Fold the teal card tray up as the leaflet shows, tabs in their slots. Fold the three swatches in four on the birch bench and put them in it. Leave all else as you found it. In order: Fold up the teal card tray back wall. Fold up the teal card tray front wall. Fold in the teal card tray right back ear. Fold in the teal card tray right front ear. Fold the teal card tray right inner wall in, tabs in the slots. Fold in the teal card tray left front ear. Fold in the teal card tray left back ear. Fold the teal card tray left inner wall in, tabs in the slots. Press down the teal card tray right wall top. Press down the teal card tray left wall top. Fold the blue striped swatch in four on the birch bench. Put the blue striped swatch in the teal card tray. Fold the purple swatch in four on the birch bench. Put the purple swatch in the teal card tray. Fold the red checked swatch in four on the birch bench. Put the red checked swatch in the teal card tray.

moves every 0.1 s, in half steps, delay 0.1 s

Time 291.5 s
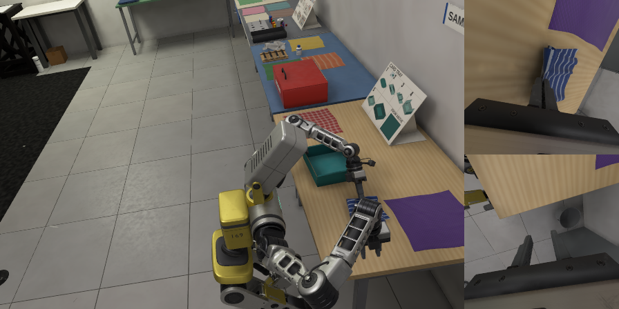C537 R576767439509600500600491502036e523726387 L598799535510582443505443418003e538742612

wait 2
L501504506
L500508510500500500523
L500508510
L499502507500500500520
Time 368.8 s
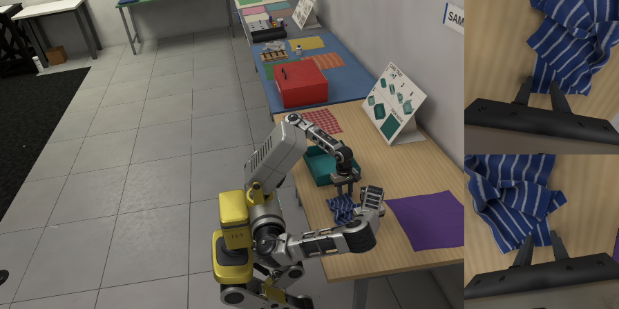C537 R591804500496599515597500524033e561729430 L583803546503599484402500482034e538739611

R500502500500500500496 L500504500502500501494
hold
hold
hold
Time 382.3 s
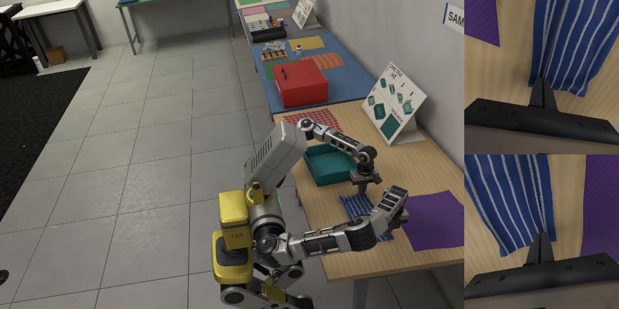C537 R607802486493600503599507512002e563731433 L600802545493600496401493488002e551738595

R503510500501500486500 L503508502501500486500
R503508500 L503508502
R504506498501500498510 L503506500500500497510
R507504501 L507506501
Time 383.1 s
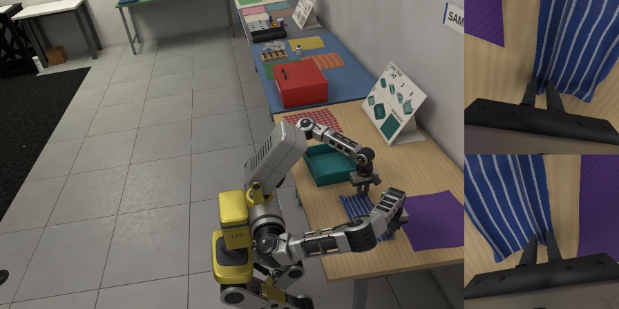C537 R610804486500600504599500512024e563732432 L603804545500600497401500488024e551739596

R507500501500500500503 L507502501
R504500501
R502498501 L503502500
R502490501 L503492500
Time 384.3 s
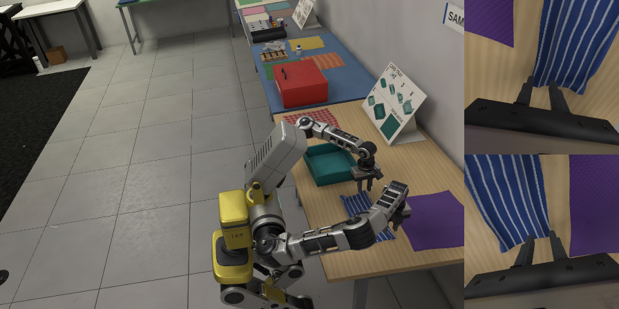C537 R611796487500600504599500512030e562729433 L603796545500600497401500488030e550736595

hold
R496490492 L495494496500492500500
R491478483500500500503 L491484493502484501500e495480493
R486464473e480474477 L487474487503474500500
R482458468500500500504 L484470482503466500503
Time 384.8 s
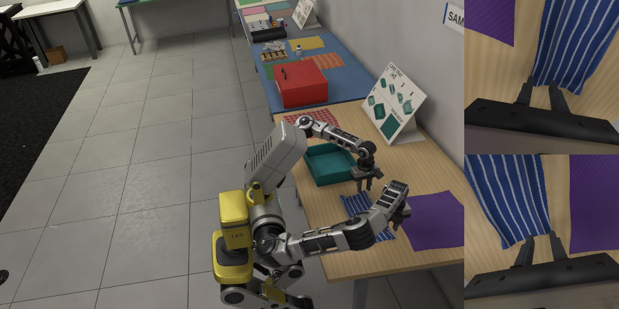C537 R609793484500600504599500512033e560726429 L602794544500600497402500479030e549732594

R481458462 L482472481502464501500
R482462458 L483476479503464502504
R484464456498502499500 L488480480502462501500
R484468456498504496500 L489486478500462500500
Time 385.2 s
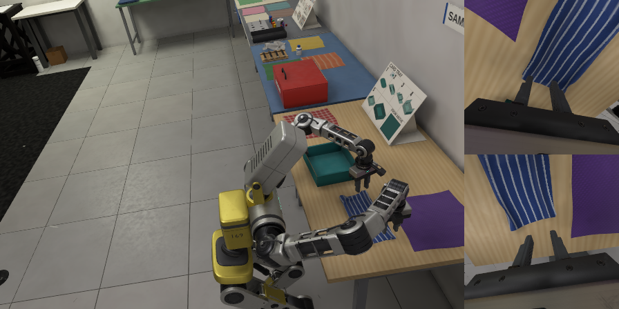C537 R606784476500600504599499512034e554722421 L599788540500600500412500453034e548728592

R486470453498506496500 L491490480500462497500
R486472450498506496500 L492492478500464497504
R486474448498506496500 L492492478498464496500
R485476445497506495500 L492492478498462496500
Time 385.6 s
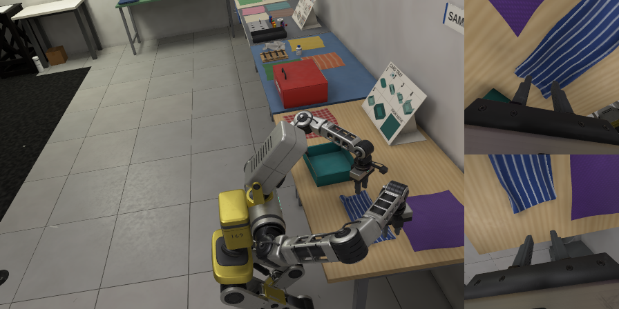C537 R602777465504600502600496508034e548720412 L597786535502600499429501430038e548725589

R488478442497506495500 L495494478498462496500
R489480443498504496500e466496463 L495496478497464495505
R492486453500504497500e470498471 L495496478497464495500
R493490467500504497500 L496494476498464496500
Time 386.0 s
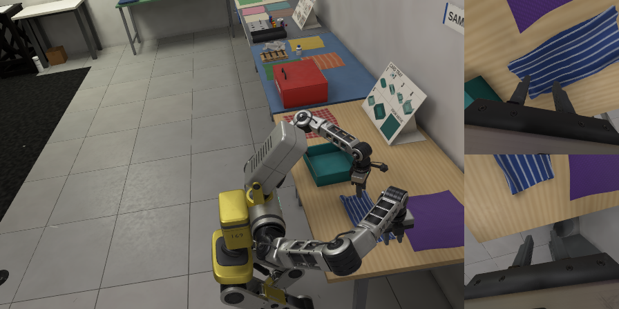C537 R600772453508600501600492504034e541719404 L595784530506600499451502413043e547722587

R497496482 L496496476498464496500e497480478
L496496476498462496504
L496498476498462496500
L500498477498464496500
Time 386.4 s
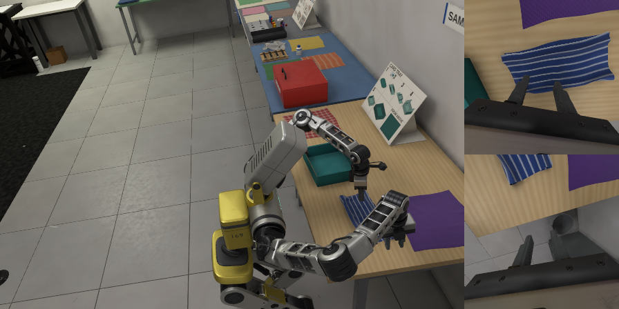C537 R599772449509600501600491503034e539719402 L594784525510600500478502402047e547718582

L502498476498464496500
L502498476498464496503
L501498480498470496500
L501500486498480496500
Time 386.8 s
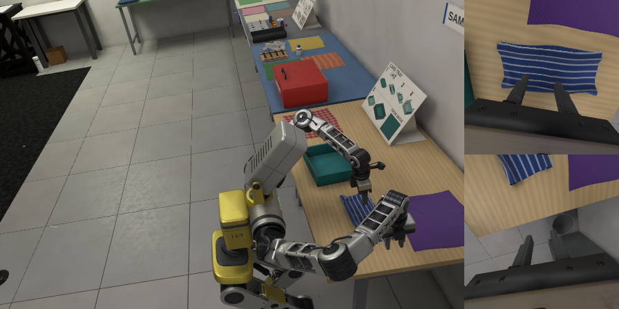C537 R599772449509600501600491502034e539719402 L594783520513599501505501400050e547716577

L501500493500490497500
hold
hold
hold
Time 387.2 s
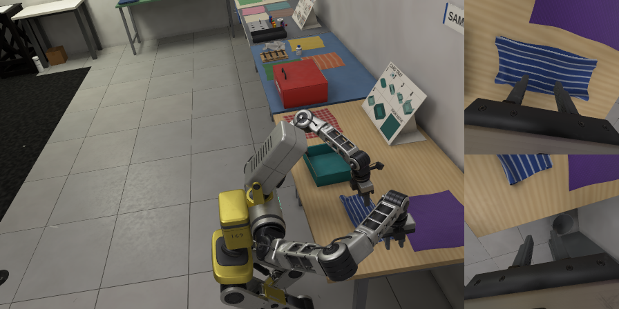C537 R599772449509600501600491502034e539719402 L595783518514599502512500401050e547715576

L501512498500498503500
L504526495499498504500
L506540492499498507500
L506548489498498509503
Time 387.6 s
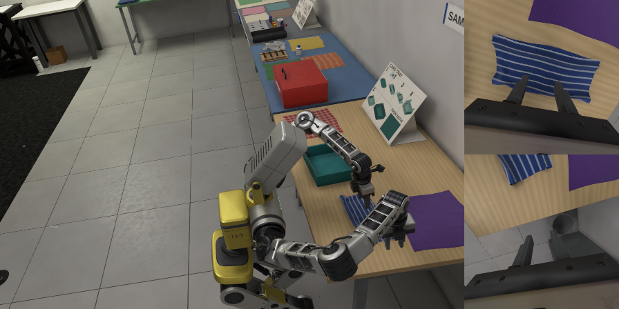C537 R599772449509600501600491503034e539719402 L595788518511599502513500401050e549718574

L506554489498496509500
L506554489498496509500
L505544491499498507500
L504532495499498504500
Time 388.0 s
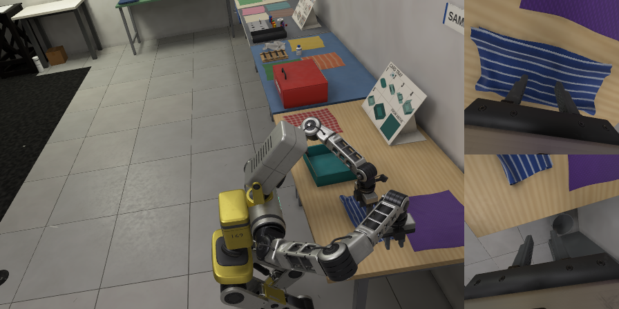C537 R599772449509600501600491503034e539719402 L597799515504600501516500401053e554725571

L501522498
L501518498
L501514498
L500510500
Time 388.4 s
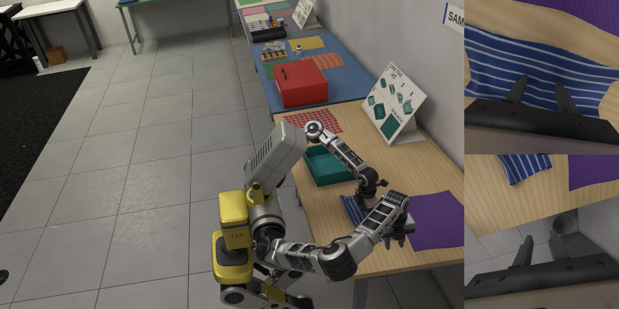C537 R599772449509600501600491503034e539719402 L597804515504600501516500401053e555727571

L499506502
hold
hold
L500506500500500500494
hold
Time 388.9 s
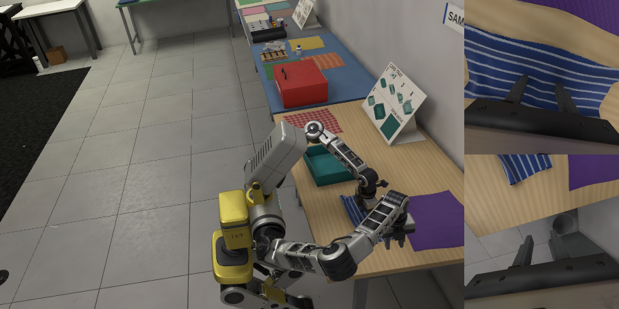C537 R599772449509600501600491503034e539719402 L597804515504600501516500401052e555727571

hold
hold
L499506502500500500495
hold
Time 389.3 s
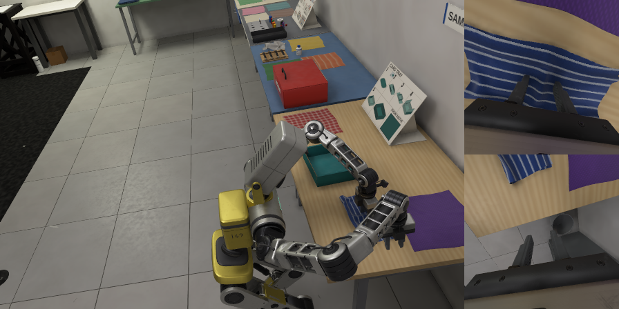C537 R599772449509600501600491503034e539719402 L597804515504600501516500401043e555727571

hold
hold
L500506500500500503495
hold
L500506500500500500500
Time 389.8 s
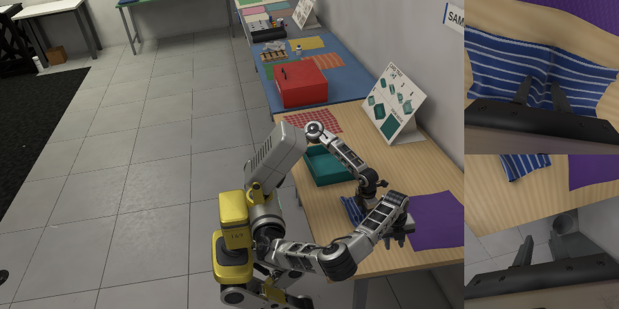C537 R599772449509600501600491503034e539719402 L597804515503600501516500401038e556727571

hold
L500504500500500500495
hold
hold
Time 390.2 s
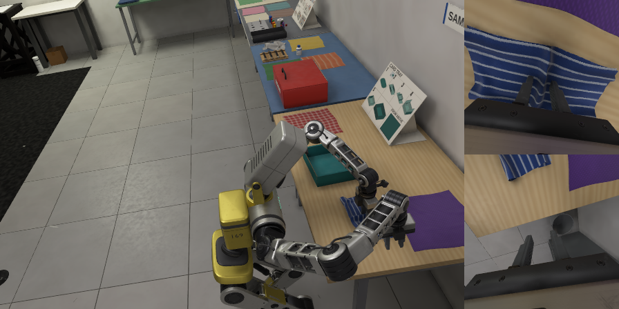C537 R599772449509600501600491503034e539719402 L597804515503600501517500401033e556727571

hold
L499506502500500500495
hold
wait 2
L500506500500500500494
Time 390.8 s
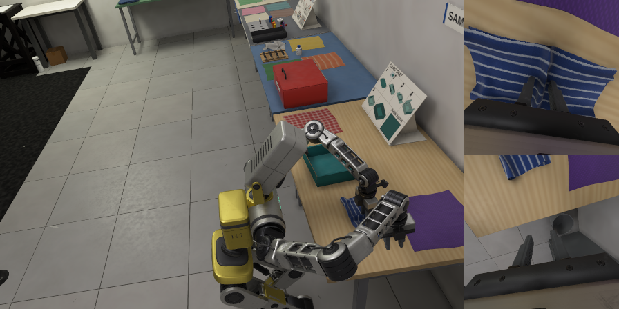C537 R599772449509600501600491502034e539719402 L597804515504600500517500401028e555727571

hold
hold
hold
L500506500500502500496
hold
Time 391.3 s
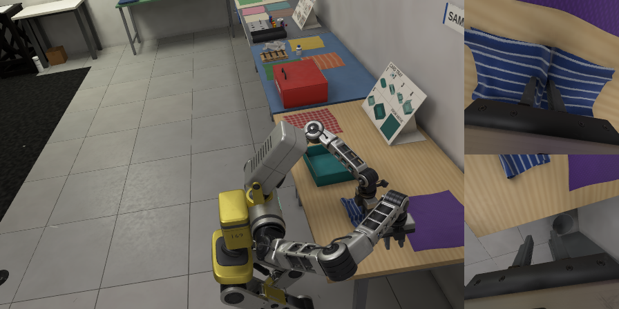C537 R599772449509600501600491503034e539719402 L597804515504600500517500401018e555727571

hold
hold
L499506502500500500494
hold
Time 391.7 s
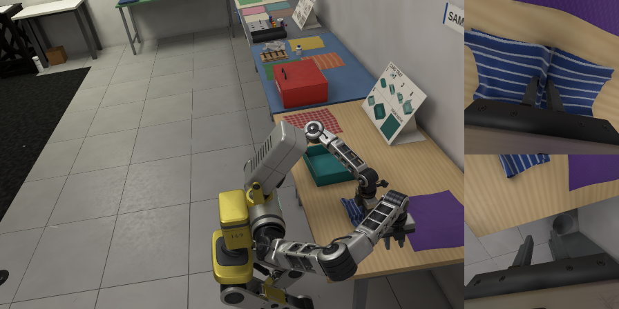C537 R599772449509600501600491502034e539719402 L597804515504600500516500401012e555727571

hold
hold
L498506499502500501494
L498506499502500501494
hold
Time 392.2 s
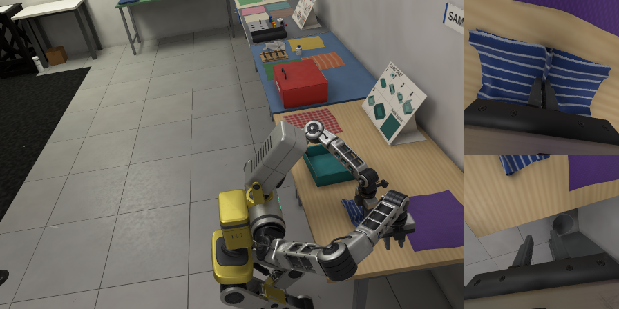C537 R599772449509600501600491503034e539719402 L597804515504600501516500401005e555727571

L499506502
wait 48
L500500500
L500494500
L500484500
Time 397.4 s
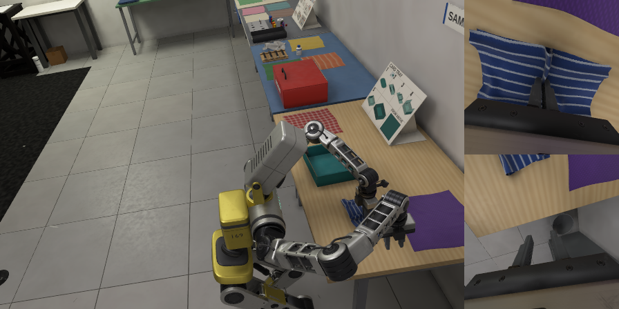C537 R599772449509600501600491503034e539719402 L597803515503600501516501401003e555727571

L499474502500500500495e492484501
L500470500e490480500
L500470500
L498472499
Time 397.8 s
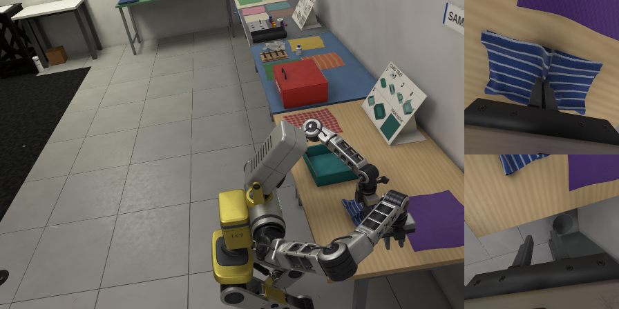C537 R599772449509600501600491503034e539719402 L597797515504600501516500401002e554724571

L500476500
L500486500
hold
hold
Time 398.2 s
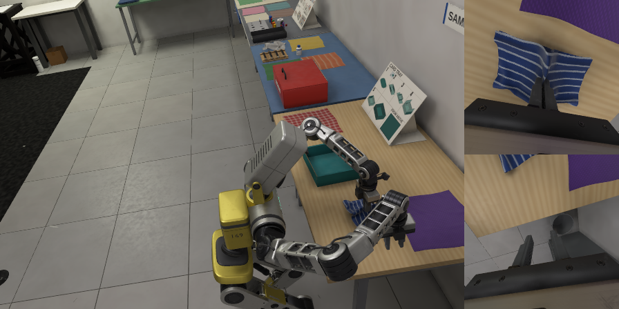C537 R599772449509600501600491503034e539719402 L597794515503600501516500401002e553722571

L500490497
L501478493
L504464482
L504452475
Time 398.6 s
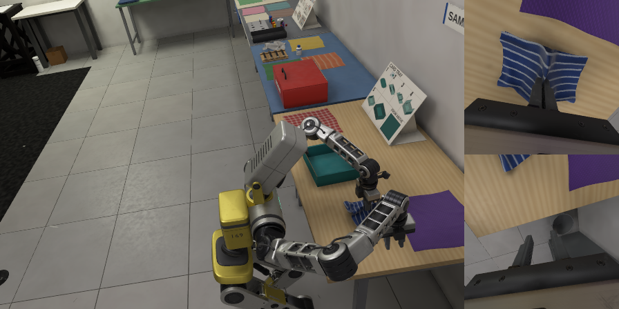C537 R599772449509600501600491503034e539719402 L597789513503600501516500401002e553721569

L505444468
L506442464
L506446461
L506452461
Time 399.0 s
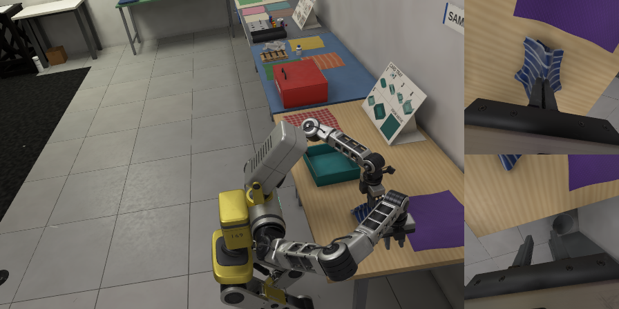C537 R599772449509600501600491502034e539719402 L598777506503600501516501401002e552718561

L506462467
L504474475
L503488487
hold
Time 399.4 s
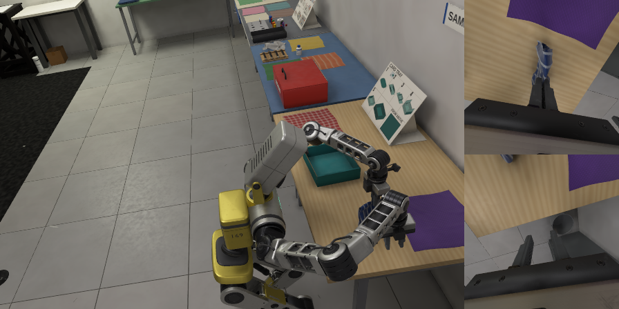C537 R599772449509600501600491503034e539719402 L599771500503600501516501401002e551718555

hold
hold
hold
hold
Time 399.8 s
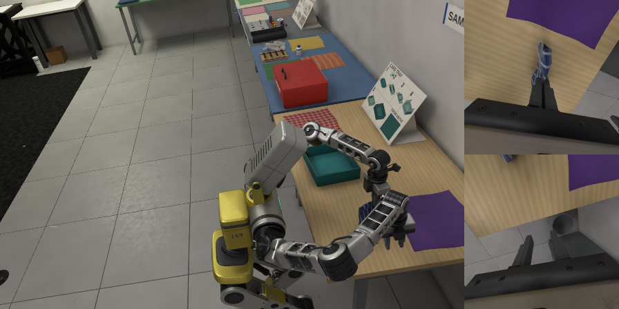C537 R599772449509600501600491503034e539719402 L599771500503600501516501401002e551718555

hold
hold
hold
L499500502497500500500
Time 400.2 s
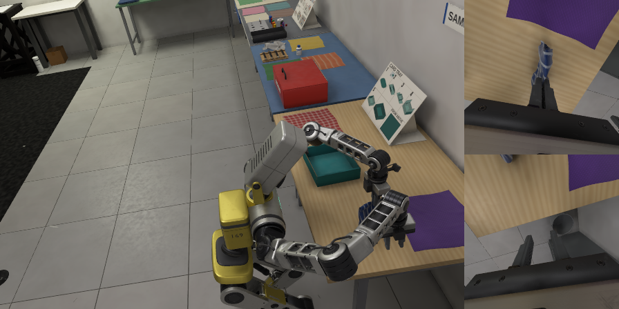C537 R599772449509600501600491503034e539719402 L599771500503600501516501401002e551718555

L499506507493500499500
L500514513488500498500
L496522525484500498500
L493528538480500497500
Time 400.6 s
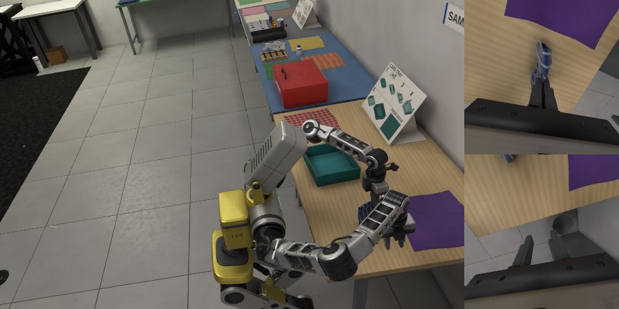C537 R599772449509600501600491502034e539719402 L599774503505600493516492402002e551718564

L491530549477500497500
L490532554477500497500
L491534557477500497500
L492538558477500497500e475524590
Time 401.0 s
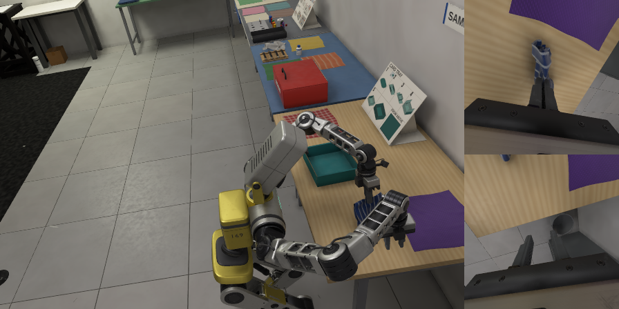C537 R599772449509600501600491503034e539719402 L597781515508597476515475404002e549722585

L492540558477500497500e473530586
L492540555477500497500
L490544554480500497500
L491546549484500498500
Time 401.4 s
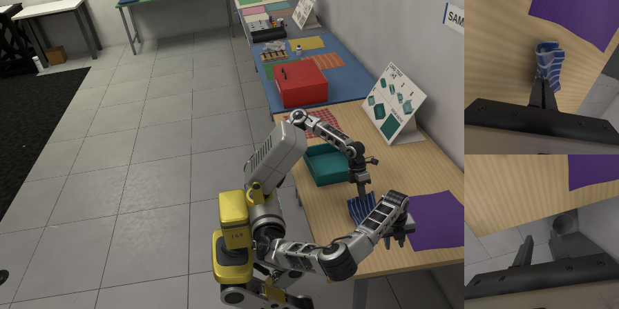C537 R599772449509600501600491503034e539719402 L595790527510591460515459410002e542730603

L494542543487500497500
L494540539488500498500
L496534530493500499500
L498524519496500499500
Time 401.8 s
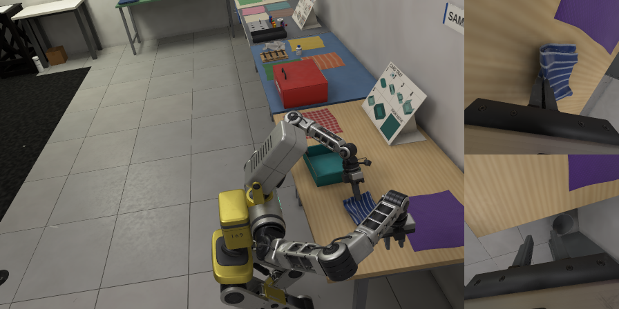C537 R599772449509600501600491503034e539719402 L593799535511587452514451414002e537738612

L498512509
hold
hold
hold
hold
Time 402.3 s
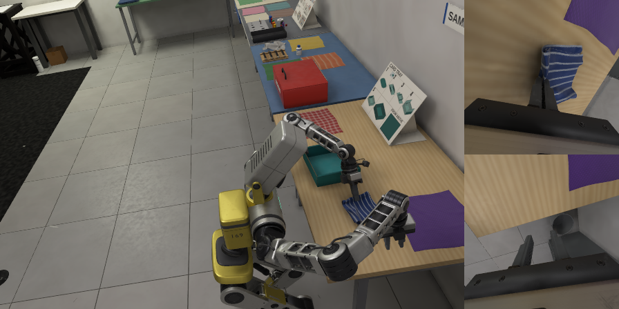C537 R599772449509600501600491502034e539719402 L593801536512587452514450414002e536739613

L501486496504500501500
L502472491512500502500
L503456487520500503500
L502446484525500504500
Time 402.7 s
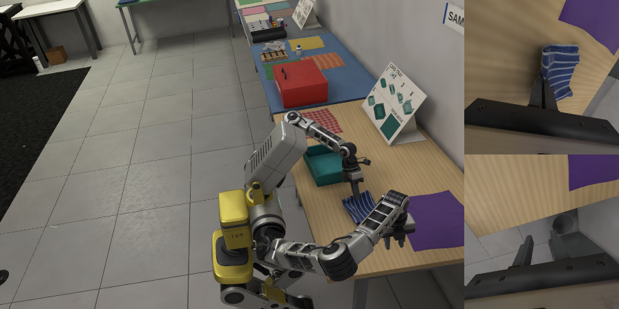C537 R599772449509600501600491503034e539719402 L594795535510591459514458410002e539734609

L501438486525500504500
L502436491523500503500
L502436494522500505500
L501434493522500505500e503452451
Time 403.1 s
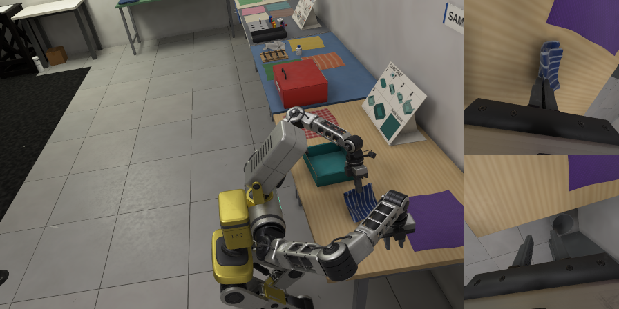C537 R599772449509600501600491503034e539719402 L594781533507597476516475404002e541724599

L500434497520500503500e499454453
L499434504519500502500
L499432514516500502500
L498432522513500503500
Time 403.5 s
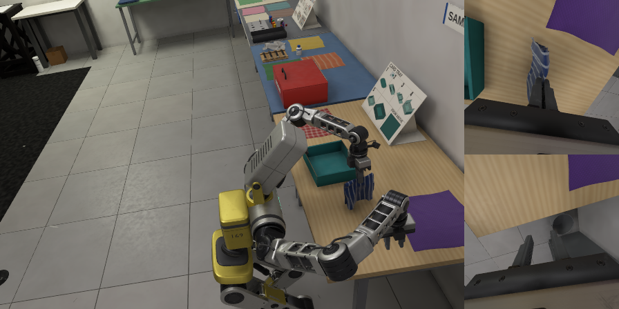C537 R599772449509600501600491502034e539719402 L594766534505599490516489402002e540715591

L496438530512500502500
L494450536512500502500
L488462541
L484474546503502502500
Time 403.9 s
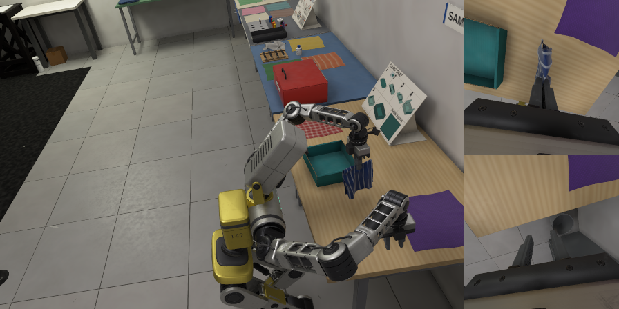C537 R599772449509600501600491503034e539719402 L592755541504600497516496401002e537712591

L478480554503504502500
L473484560505502504500
L470486566503502502500
L471490569502502504500e464504543
